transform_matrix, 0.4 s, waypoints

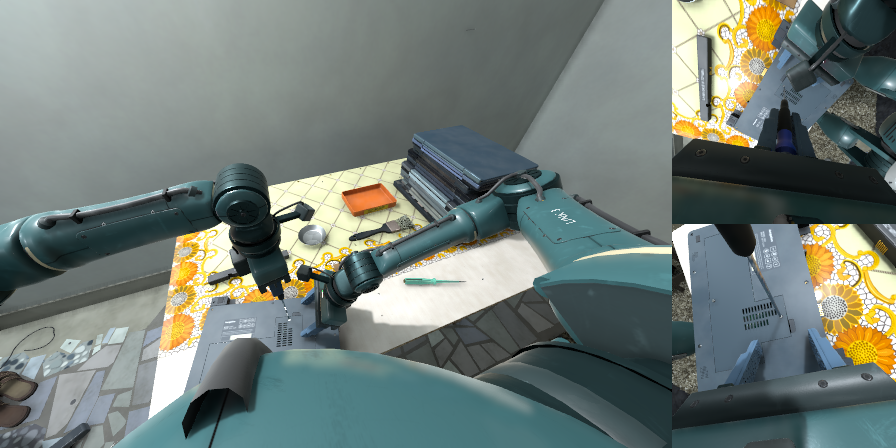R 342 -41 39, 15 56 -82, 97 -25 1, 66. L 353 3 192, 0 0 -100, -99 -14 0, 17. Base. Head -20 45. Camera 105 -28 573, 67 -24 -71, -34 -94 0
right matrix: 0.198 0.969 0.150 0.342 0.793 -0.248 0.557 -0.041 0.576 0.009 -0.817 0.039; gripper: 0.066
left matrix: 0.135 -0.991 0.002 0.353 -0.991 -0.135 0.001 0.003 -0.001 -0.002 -1.000 0.192; gripper: 0.017
base: 0.000 0.000 0.000
head: -0.351 0.784

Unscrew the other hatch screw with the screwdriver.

right matrix: 0.196 0.968 0.154 0.343 0.795 -0.249 0.553 -0.041 0.574 0.014 -0.819 0.036
left matrix: -0.753 -0.658 0.000 0.357 -0.658 0.753 -0.001 0.002 0.000 0.000 -1.000 0.192; gripper: 0.000
